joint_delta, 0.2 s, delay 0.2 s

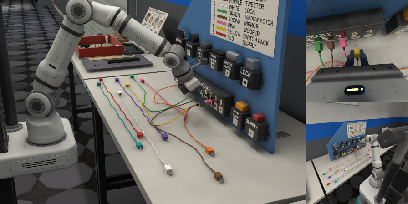R joints 24 22 100 22 30 -38, 647 -222 82, 51 -3 -86, -5 -100 0, 17. Torso joints 365. Base. Camera 36 -1516 604, 29 90 -34, 95 -31 -1

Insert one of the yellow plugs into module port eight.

R504520493545500431483 B500500500
